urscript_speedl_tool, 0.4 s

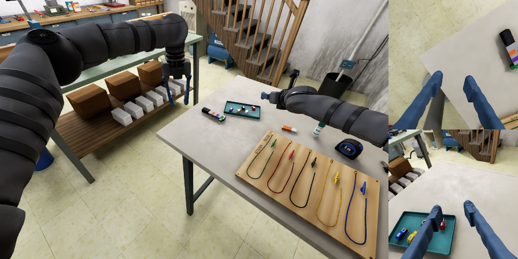R 353 440 685, 2 49 87, 100 2 -3, 40. L -62 398 582, 1 100 -3, 98 0 18, 40. Camera 551, 0 69 72, 100 0 0

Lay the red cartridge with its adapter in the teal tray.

speedl(in_tool([0.000, 0.000, 0.000, 0.00, 0.00, 0.00]), a=5) # right
rq_move(172) # right
speedl(in_tool([0.000, 0.000, 0.000, 0.00, 0.00, 0.00]), a=5) # left
rq_move(172) # left
